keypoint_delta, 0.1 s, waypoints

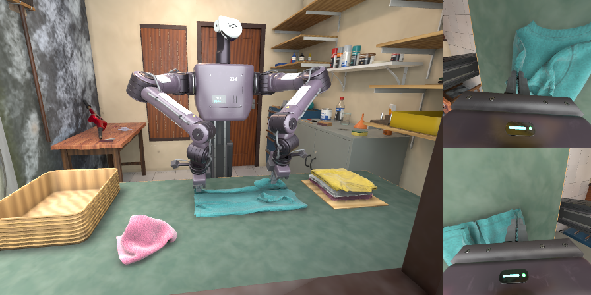R -92 409 849, -6 88 47, -11 -47 87, 2. L 218 382 870, -7 88 46, 12 47 -88, 4. Base. Camera 453, 0 27 96, 100 0 0

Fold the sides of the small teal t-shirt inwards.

R502515486497490521498491512 L502526479498489521499491511 B500500500
